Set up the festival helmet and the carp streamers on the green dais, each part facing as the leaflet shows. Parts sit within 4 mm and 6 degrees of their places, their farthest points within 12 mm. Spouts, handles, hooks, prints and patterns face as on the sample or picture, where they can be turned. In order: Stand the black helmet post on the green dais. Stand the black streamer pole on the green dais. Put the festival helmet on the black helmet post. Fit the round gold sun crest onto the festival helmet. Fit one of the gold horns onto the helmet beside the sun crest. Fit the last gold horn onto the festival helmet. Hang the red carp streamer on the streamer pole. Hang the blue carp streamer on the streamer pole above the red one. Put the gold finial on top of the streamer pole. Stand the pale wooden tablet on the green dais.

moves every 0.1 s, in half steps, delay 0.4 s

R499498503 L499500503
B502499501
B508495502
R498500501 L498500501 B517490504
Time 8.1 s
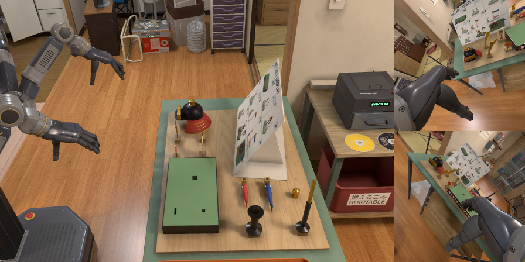C539 R402680449502600504592497539096t515488623i521606624m504606625r487607622l472604602e337687403 L404681555503600496406501466096t515512623i521394624m504394625r487393622l472396602e338675502

B526486505
B533482507
B540478509
B546475511
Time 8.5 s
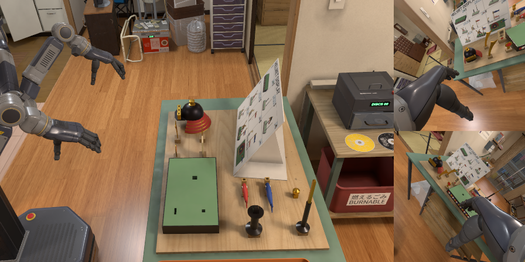C539 R405680449502600504592496540096t515488623i521606624m504606625r487607622l472604602e341687401 L406681554503600496406502465096t515512623i521394624m504394625r487393622l472396602e342675501

L498498501 B550472511
B553470512
B556469513
B557469513
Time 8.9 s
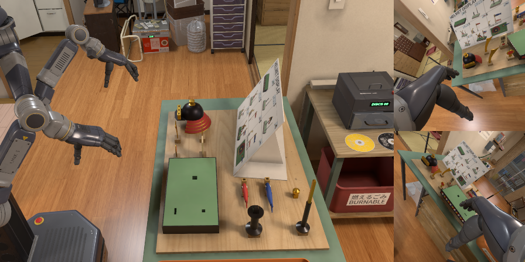C539 R425680443502600504591497542096t515488623i521606624m504606625r487607622l472604602e362687395 L424681549503600496407501463096t515512623i521394624m504394625r487393622l472396602e360675495

B557469513
B555470512
B552471512
B548473511
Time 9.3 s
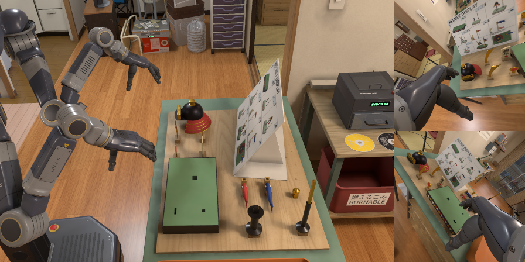C539 R453680437501600505589497545096t515488623i521606624m504606625r487607622l472604602e391687386 L447681542503600497409501459096t515512623i521394624m504394625r487393622l472396602e385675486

B543476510
B537479508
B530483507
B522488505
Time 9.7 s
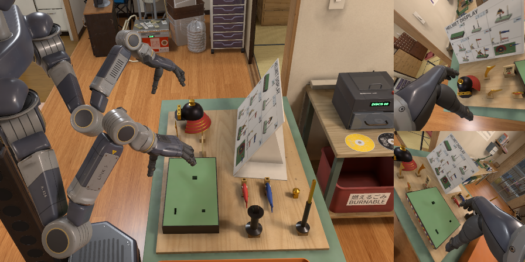C539 R479680432501600505587497549096t515488623i521606624m504606625r487607622l472604602e419687379 L470681537503600497410501456096t515512623i521394624m504394625r487393622l472396602e410675478

B514492503
B506497501
hold
hold
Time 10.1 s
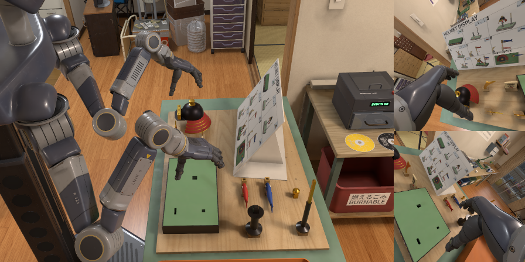C539 R495681429501600505586497551096t515488623i521606624m504606625r487607622l472604602e436687375 L484681534503600497411501454096t515512623i521394624m504394625r487393622l472396602e425675474

hold
hold
hold
hold
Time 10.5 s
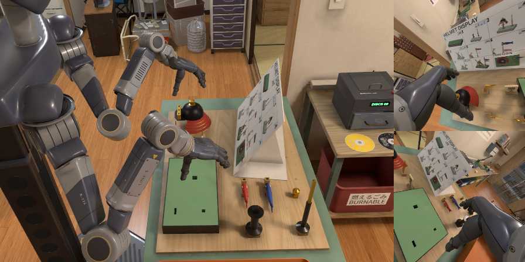C539 R496680430501600505586497551096t515488623i521606624m504606625r487607622l472604602e438687375 L484681534503600497411501454096t515512623i521394624m504394625r487393622l472396602e426675474

hold
hold
hold
Ri501500500r500494501l500499500
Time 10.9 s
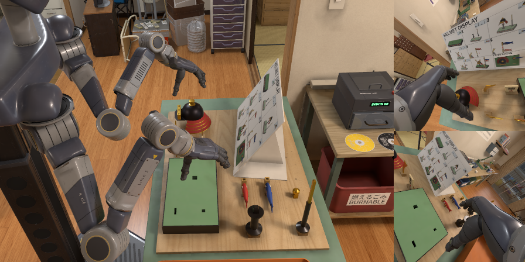C539 R497680429501600505586497551096t515488623i521606624m504606625r487607622l472604602e438687375 L485681534503600497411501454096t515512623i521394624m504394625r487393622l472396602e426675474

Ri502500500m501500500r500467498l502482507
Rm502500500r502438474l505451500
Ri502500500m502500500r502444453l507437475
Rr503468451l505456455
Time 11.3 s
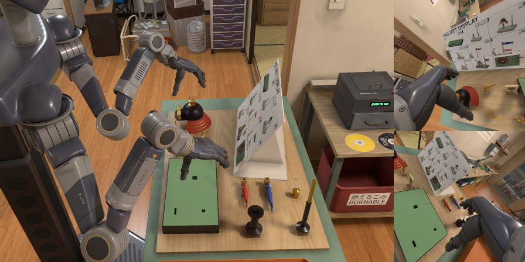C539 R496680429501600505586497551096t515488623i521606624m504606625r487606622l472604602e438687375 L485681534503600497411501454096t515512623i521394624m504394625r487393622l472396602e426675474

Rl503483458
Rr500499490l500499479
Rl501500496
Rr501500498l501500498
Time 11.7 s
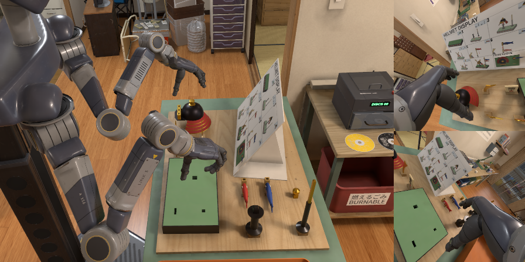C539 R496680429501600505586497551096t515488623i524605624m506606625r490540580l478539582e438687375 L485681534503600497411501454096t515512623i521394624m504394625r487393622l472396602e426675474

Li501500500r500507501l500501500
Rr500500498 Li502500500m501500500r500533498l502518507
Lm502500500r502561474l505549500
Rr500501499 Li502500500r502555453l507563475
Rr500501499 Lr504532452l505544455
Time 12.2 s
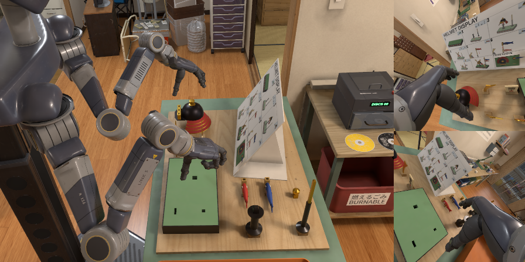C539 R496680429501600505586497551096t515488623i524605624m506606625r490539569l479538561e438687375 L485681534503600497411501454096t515512623i521394624m504394625r487393622l472396602e426675474

Lr502506471l503516461
Rr500500499 Lr500501488l501501481
Lr500500494l501500493
Ll501500495
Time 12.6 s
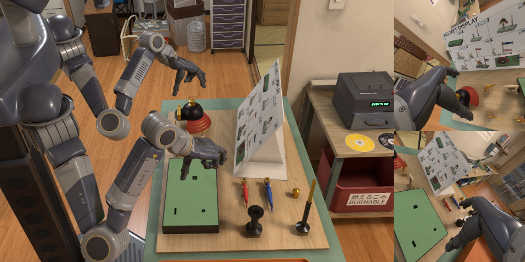C539 R496680429501600505586497551096t515488623i524605624m506606625r490540567l479539560e438687375 L485681534503600497411501454096t515512623i524395624m506394625r490459580l478461582e426675474

L503494501499500498500l501500498
L508484504499502492500l500500499e509500508
L514472504497502486500e513504514
L521460506498504482500e520504521
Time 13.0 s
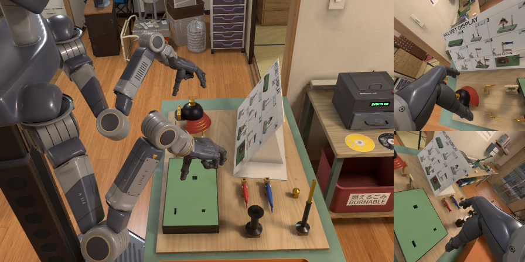C539 R496680429501600505586497551096t515488623i524605624m506606625r490540566l479539560e438687375 L485681534503600497411501454096t515512623i524395624m506394625r490460567l479461561e426675474

L525446506499506477500e523502526
L529434505499506473500e527502531
L530424502498508469500e532504538
L527414499501512466500e534504545
